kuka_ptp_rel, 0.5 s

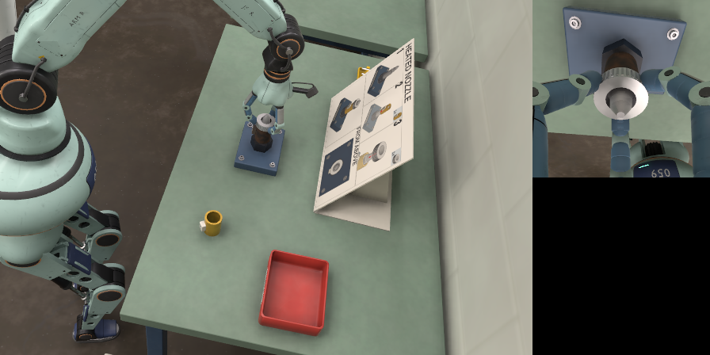R joints 2 26 100 1 47 134, 493 -20 113, 0 1 -100, -74 -68 0, 39, tips 0 -27 145, 24 13 146, -25 13 146. Torso joints 281. Base. Camera 140 -859 1018, 27 57 -78, 96 -24 15

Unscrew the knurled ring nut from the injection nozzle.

PTP_REL {A1 0.32, A2 0.28, A3 -0.54, A4 0.67, A5 0.86, A6 -63.11}
GRIP(24.3)
